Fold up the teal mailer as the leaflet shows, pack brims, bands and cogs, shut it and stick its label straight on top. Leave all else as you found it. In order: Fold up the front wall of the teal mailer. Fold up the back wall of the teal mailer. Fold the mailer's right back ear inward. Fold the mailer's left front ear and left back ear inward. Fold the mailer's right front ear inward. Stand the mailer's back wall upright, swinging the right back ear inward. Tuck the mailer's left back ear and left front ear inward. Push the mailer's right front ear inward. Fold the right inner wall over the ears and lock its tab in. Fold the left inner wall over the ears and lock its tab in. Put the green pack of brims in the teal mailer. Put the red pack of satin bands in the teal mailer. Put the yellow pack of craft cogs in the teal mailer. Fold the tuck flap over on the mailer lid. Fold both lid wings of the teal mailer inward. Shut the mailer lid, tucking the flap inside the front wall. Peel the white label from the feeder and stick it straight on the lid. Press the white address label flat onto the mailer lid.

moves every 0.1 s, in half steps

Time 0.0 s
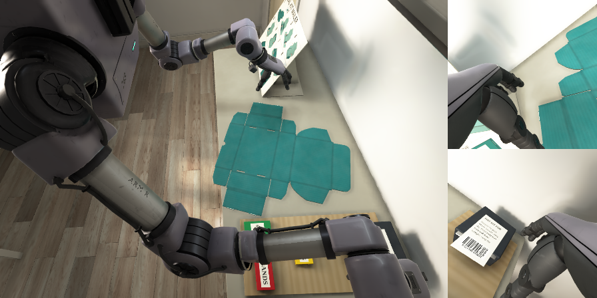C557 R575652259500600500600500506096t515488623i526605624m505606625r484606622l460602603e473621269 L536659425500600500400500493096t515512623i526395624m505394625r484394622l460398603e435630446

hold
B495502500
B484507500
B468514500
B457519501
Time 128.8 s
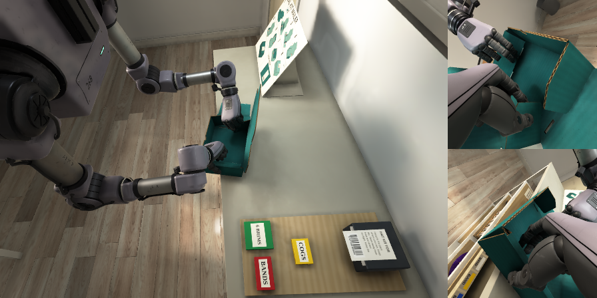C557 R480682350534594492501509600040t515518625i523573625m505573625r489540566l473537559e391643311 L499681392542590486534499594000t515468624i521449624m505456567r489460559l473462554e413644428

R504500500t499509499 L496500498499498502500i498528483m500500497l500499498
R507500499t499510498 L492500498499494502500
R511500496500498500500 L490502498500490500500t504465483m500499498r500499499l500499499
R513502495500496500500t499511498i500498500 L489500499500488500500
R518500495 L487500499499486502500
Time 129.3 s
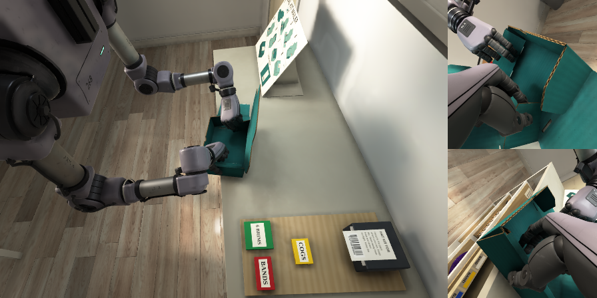C557 R481682350534594492500509600040t515518625i523574625m505573625r489540566l473537559e393643310 L498681392543590488528499596000t515468624i521451624m505456563r488459557l472461552e410644428

R520500496500496500500t498511498 L489500499497484501500r500499499l500499499
R518500495500496500500t498512498 L489500499498484499500
R518500495501494498500 L487500499500486500500
R515500496 L489500499500488500500
R514500498500498500500t499512498 L492500498499490502500
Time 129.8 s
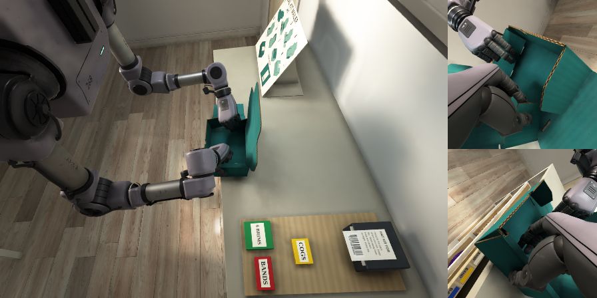C557 R485682348535594493496509600038t515520624i523573625m505573625r489540566l473537559e397644307 L495681393544590494514500599000t514467624i521450624m505455563r488458556l472460551e404644428

L494500499499494502500
L496500498500498500500
hold
Rt499512498i500499500
L496500498499500502500
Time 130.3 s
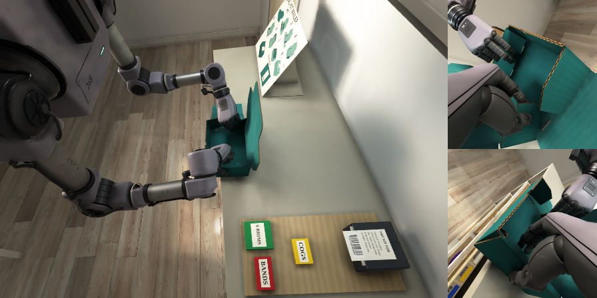C557 R486682347534594493496509600038t514520624i523573625m505573625r489540566l473537559e398644306 L495681393544590495511500599000t514467624i521451624m505455563r488458556l472460551e403644428

L498500499497490503500t505466484i498525484r500499500
L501500498492476503500
Rt500512499 L501502498489468504500
L501502498488464503500
L501502498488464503500i498524486
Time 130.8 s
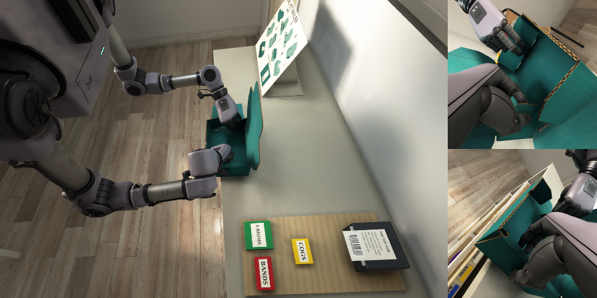C557 R486682347534594493496509600037t514521625i523574626m505573625r489540566l473537559e398644306 L495681393542591499487507599000t512466623i521452623m505455563r488457556l472460551e398644427

L501504498486466502500
Rt501510498 L499504497484466501500
L499506497484466501500
R501502503 L500508496484466501500t510468485
Rt501509498i500497500 L501508494483466499500
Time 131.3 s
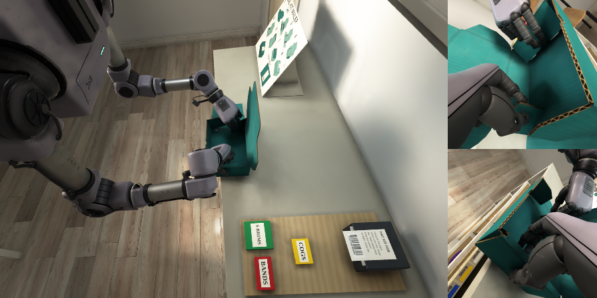C557 R486682347534594493496509600036t515522625i523574626m505573625r489540566l473537559e398644307 L496682392542591499459520589000t510464623i520452623m505455563r488457556l472460551e391644425

Ri500497499 L502508492483466499500
L502510492480468500500
L507510490479470497500
R501500503 L508510486477472492500t511471486i498524485
Rt501508498 L514510484477472487500
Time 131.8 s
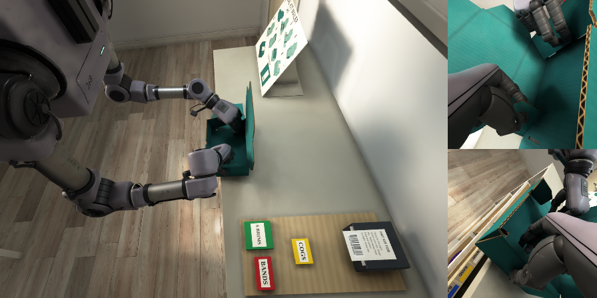C557 R486682348534594493496509600036t515522624i523573625m505573625r489540566l473537559e398644307 L498682390547588495438537570000t510462622i521451624m505455563r488457556l472460551e385643419

Ri500498500 L516510483479474488500
L513510486484482492500
Lt512472487i498525484
hold
Rt499508499 L499506497
Ri500499500
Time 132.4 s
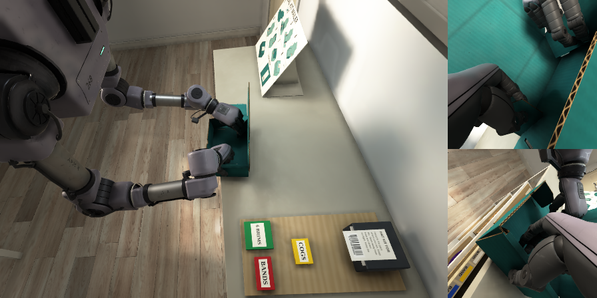C557 R486682348534594493496509600037t516521624i523572625m505573625r489540566l473537559e398644306 L501683388552585493434545560000t510461622i521451624m505455563r488457556l472460551e383642412

L495504502501502503500
R502500501500498500500 L488504508505504504500t513473487i498526483
Rt498508499 L483502512508508506500
R503500499 L481500513510510507500
R503500499i500499500 L478498514510512507500
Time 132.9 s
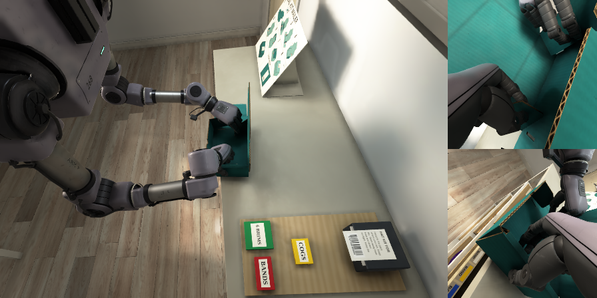C557 R486682347534594493496509599037t516521624i523573625m505573625r489540566l473537559e399644306 L498683391549587496435540565000t511461622i521452623m505455563r488457556l472460551e382643416

R504502500500498500500 L475498515510510507500
R504502500 L477498516510510507500t514473486
R503500499 L481500513508508506500
L487500509506506505500
hold
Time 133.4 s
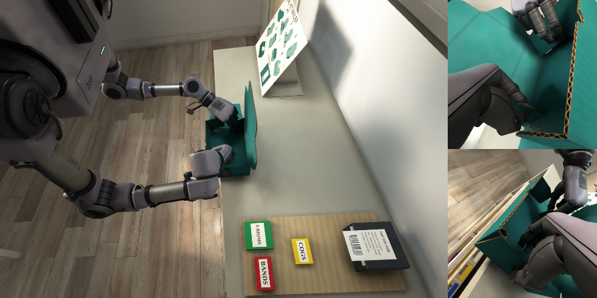C557 R487682347534594493495509599036t514522624i523573625m505573625r489540566l473537559e400644306 L494682394545589500438531572000t512461622i520452623m505455563r488457556l472460551e380642422

Rt500506499
hold
Lt512476489i499521488
L498496499t505490497i499509496
Rt501505499 L498492499t500501500i500499500
L502482501
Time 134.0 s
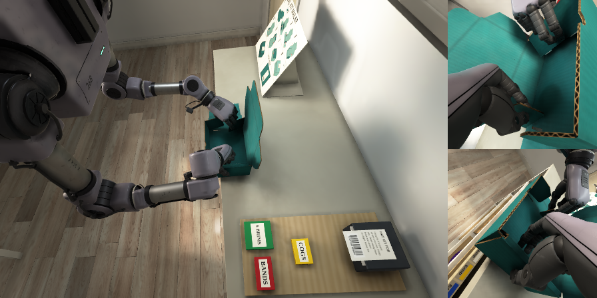C557 R487682347534594493495509599036t514522624i523573625m505573625r489540566l473537559e400644306 L494681394544590500439530573000t511463623i521451624m505455563r488457556l472460551e381642422

Rt501504500 L505474503
L508464506498504504500t501500500i500500499
Rt501503500 L505462509496512509500t501501500i500498500
Rt501502500 L502464510495520515500t502506500i501491500m500501502r500501502l500501502
L501468507493526521500t503510501i501486502m500501506r500502506l500501504
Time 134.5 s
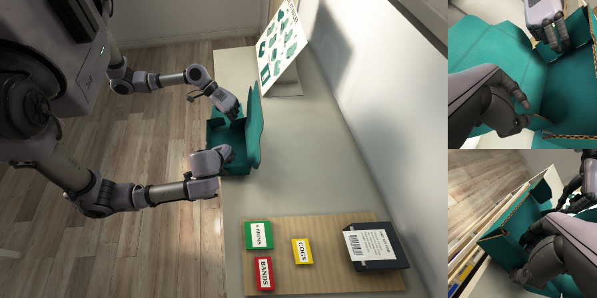C557 R487682347534594493495509599035t515523625i523573625m505573625r489540566l473537559e400644306 L494672396537593494444528578002t512468623i521445623m505456564r488457557l472460552e386643429

Rt501501500 L499474506494528523500t502508501r500503507l500501505
L498480508493528525500t502504501m500500506r500502506l500501505
Rt501500499 L493488510493528525500t501500501m500500505r500501504l500501504
L490496508493528525500m500500504r500500503l500501503
L485502509493528525500i500499500m500500503l500501502
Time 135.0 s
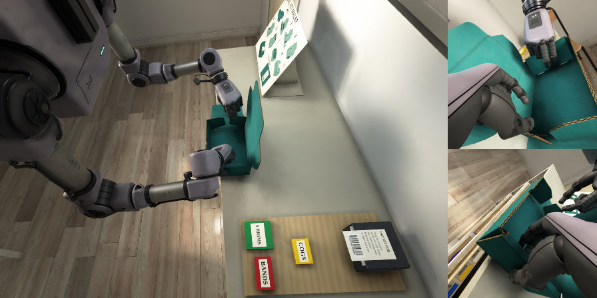C557 R487682347534594493495509599036t516522624i523573625m505573625r489540566l473537559e400644306 L492669397513597481459523588012t515473624i522436625m505457573r489460565l473462558e401643438

Rt500499500 L486502507493528525500
L485504509494528523500
L486504507492528523500
Rt499500500 L486504507493528525500
Rt499500500 L486502507493530525500
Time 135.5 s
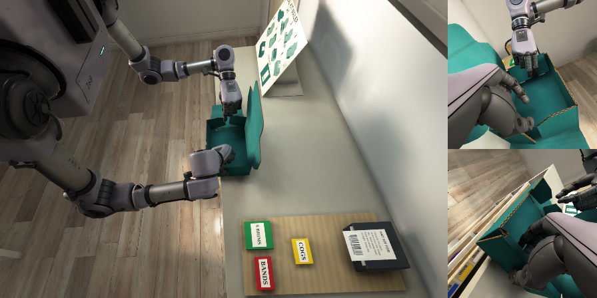C557 R487682347534594493495509599037t515521624i523573625m505573625r489540566l473537559e400644306 L487670399487596475478522595012t515473624i522435625m505457574r489460566l473463559e413642440

L486504507493530525500
L486506507494528523500
Rt500500501 L489520504494520517500
L495536502498512510500
L496534500
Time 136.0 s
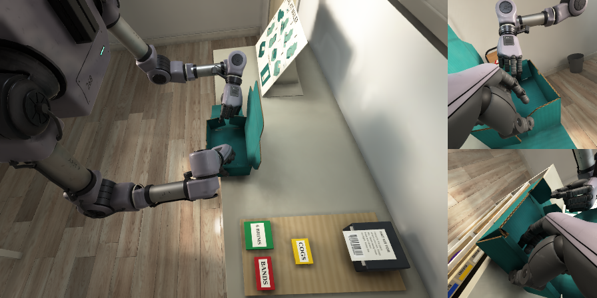C557 R487682347534594493495509599037t515520625i523573625m505573625r489540566l473537559e400644306 L483675400468591474492524597012t515473624i522435625m505457574r489460566l473463559e422640438

L500516500
hold
Rt500500499
hold
hold
L505510504499502502500
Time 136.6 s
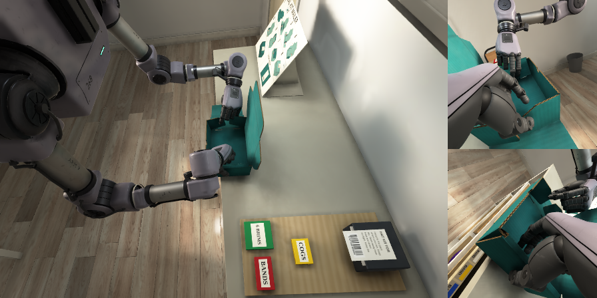C557 R487682347534594493495509599038t515520624i523573625m505573625r489540566l473537559e400644306 L484676400468591475492524597012t515473624i522435625m505457574r489460566l473463559e423640438

L508520506499504502500
L508524506499504502500
L502522501
L498518499501500498500
L492518498l500500501
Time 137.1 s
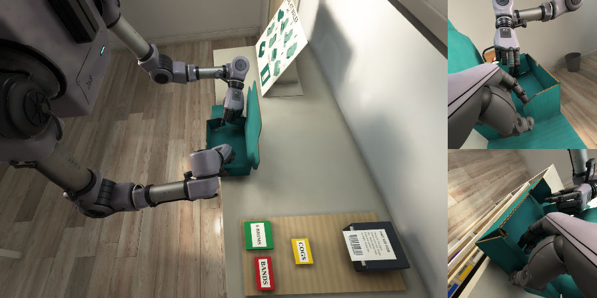C557 R487682347534594493495509599038t515520624i523573625m505573625r489540566l473537559e400644306 L485680401468591475494525597012t515473624i522435625m505457574r489460566l473463558e425639438

L487520499l500500502
L486520498502500501500
Ri500500499 L486520496l500500503
Rt500501501i500501500 L486522496501500503500
L487522499
